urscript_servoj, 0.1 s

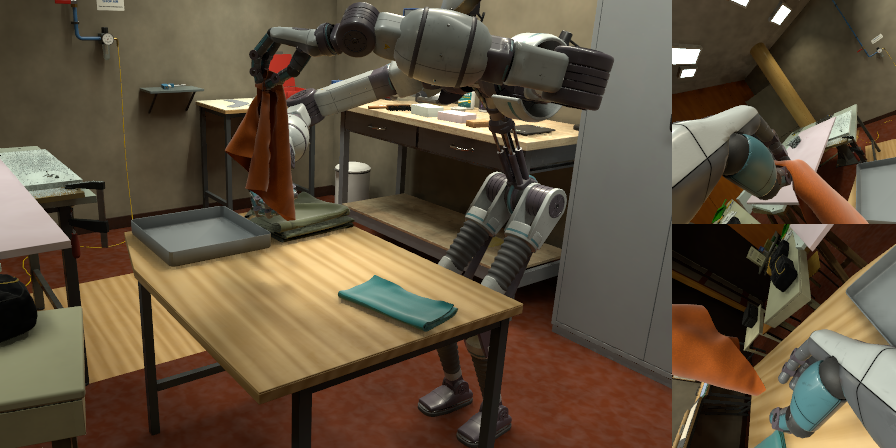R joints 84 54 -78 107 79 -12 92, 731 -34 907, -3 99 -14, 91 -3 -41, 40, tips 21 28 153, 30 88 154, 6 88 154. L joints 126 52 -85 93 126 -32 -33, 846 104 1231, 31 -49 -81, -42 70 -58, 0, tips 23 -52 151, 28 -72 154, 6 -67 153. Torso joints 421. Base. Camera 1519 1389 1372, -53 -79 -31, -83 55 3
servoj([1.4712, 0.9420, -1.3621, 1.8681, 1.3722, -0.2048, 1.6036]) # right
rq_move(170) # right
set_thumb([0.021, 0.028, 0.153]) # right
set_index([0.030, 0.088, 0.154]) # right
set_middle([0.006, 0.088, 0.154]) # right
servoj([2.1913, 0.9032, -1.4866, 1.6158, 2.1990, -0.5615, -0.5711]) # left
rq_move(255) # left
set_thumb([0.023, -0.052, 0.151]) # left
set_index([0.028, -0.072, 0.154]) # left
set_middle([0.006, -0.067, 0.153]) # left
set_torso([0.421])
set_base([0.000, 0.000, 0.0000])

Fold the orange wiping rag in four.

servoj([1.4501, 0.9184, -1.3418, 1.8484, 1.3678, -0.1936, 1.6570]) # right
rq_move(169) # right
set_index([0.030, 0.088, 0.155]) # right
set_middle([0.006, 0.089, 0.154]) # right
servoj([2.1301, 0.8680, -1.3980, 1.5380, 2.2951, -0.6764, -0.7135]) # left
set_thumb([0.025, -0.075, 0.141]) # left
set_index([0.029, -0.053, 0.146]) # left
set_middle([0.006, -0.062, 0.150]) # left
set_base([0.000, 0.000, -0.0002])
